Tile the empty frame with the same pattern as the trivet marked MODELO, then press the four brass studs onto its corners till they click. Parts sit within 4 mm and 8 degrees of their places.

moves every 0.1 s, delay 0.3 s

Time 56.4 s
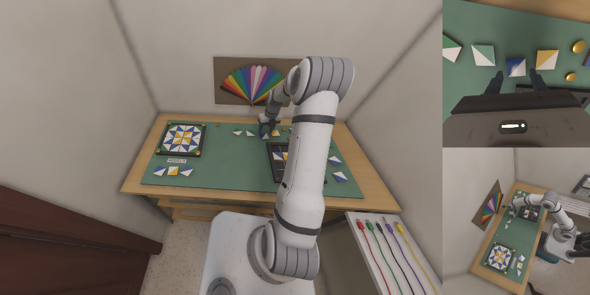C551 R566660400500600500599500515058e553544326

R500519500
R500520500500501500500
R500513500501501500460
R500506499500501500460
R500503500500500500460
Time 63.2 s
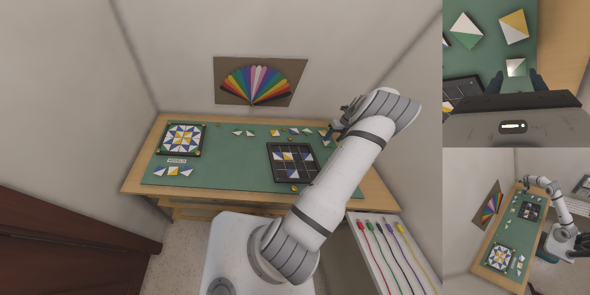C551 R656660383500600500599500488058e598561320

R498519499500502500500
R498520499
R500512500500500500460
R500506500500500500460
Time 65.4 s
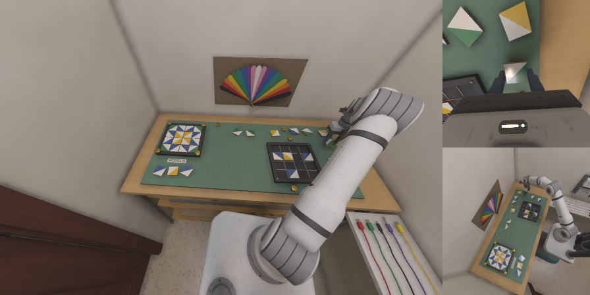C551 R652659379500600501599500487047e595554316

R465499456499497501500
R465500456
R465500456500498500500
R465500457500497500500
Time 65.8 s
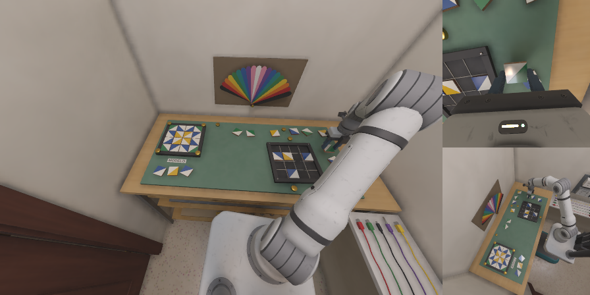C551 R639657363500600500599500490047e587540306

R467501459
R471503463499498500500
R478506471
R484508480
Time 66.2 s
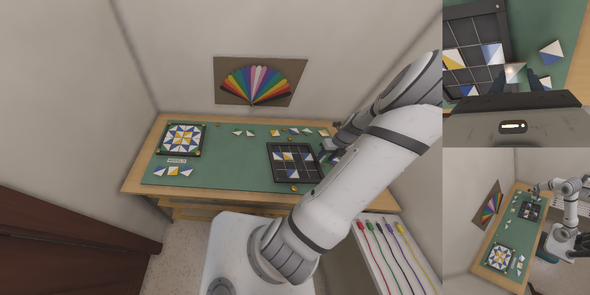C551 R626657348500600501600500493047e580532298

R491508489500499501500
R496508495
hold
R500502500
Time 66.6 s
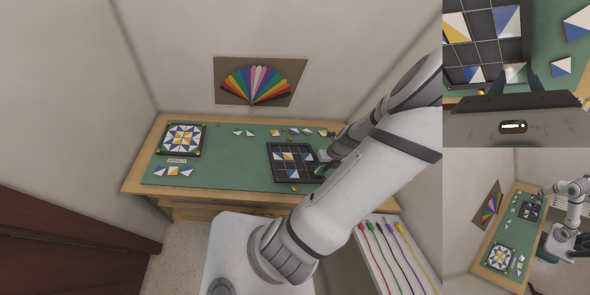C551 R616659335500600500600500495047e575528292

hold
hold
R500502500
R500505501
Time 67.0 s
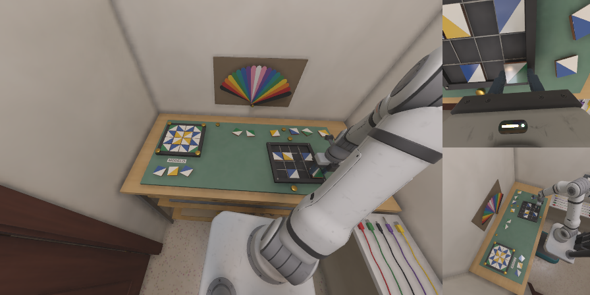C551 R615661334500600500600500496047e575528292

R500507501
R500507500
R500505500
R500503500500500500511
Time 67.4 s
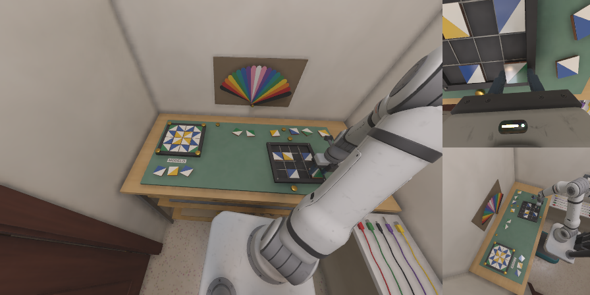C551 R615663334500600500600500496047e576529293

hold
hold
hold
hold
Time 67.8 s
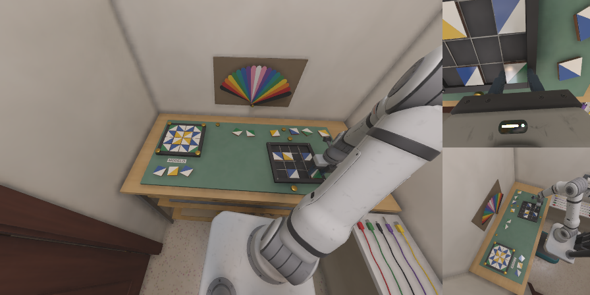C551 R615664334500600500600500496055e577529294

hold
R501493499
R505485499500499500500
R517480499500497500500
R530482498500494500500
R543489497500491500500
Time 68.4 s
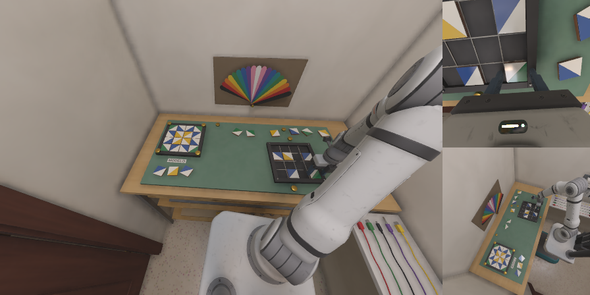C551 R615663334500600500600500496058e577529293

R549497495500490500500
R549503495500490500500
R544506496500491499500
R532507497500493499500
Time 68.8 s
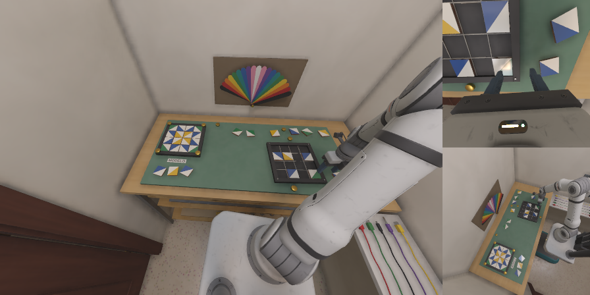C551 R627656333500600500600500504058e579529291

R520507498500496499500
R509505500
hold
hold
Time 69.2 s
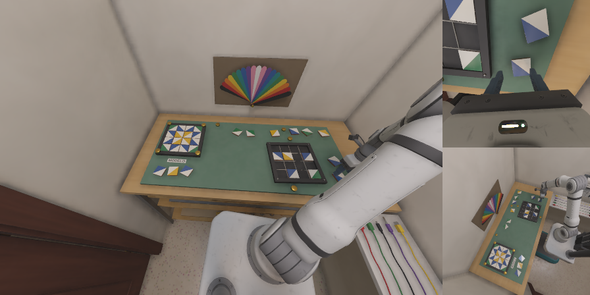C551 R645659331500600500599500517058e590535292

hold
R499509500
R499518500
R499520500
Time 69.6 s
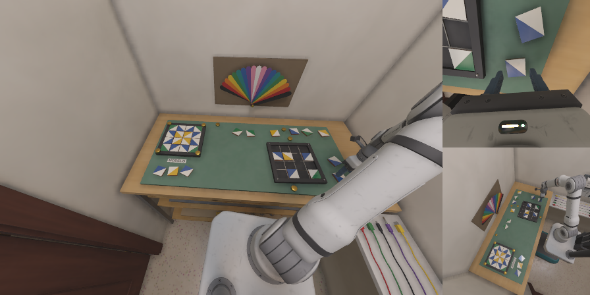C551 R646660331500600500598500517058e591536292

R500513500500499500460
R500506499500499500460
R500503500500500500460
R500501500
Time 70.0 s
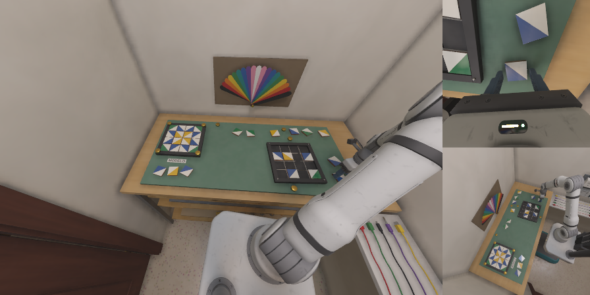C551 R646665331500600500598500517058e593538294

R500500500500500500460
R500500500500500500490
R500500500500500500490
R500500500500500500490
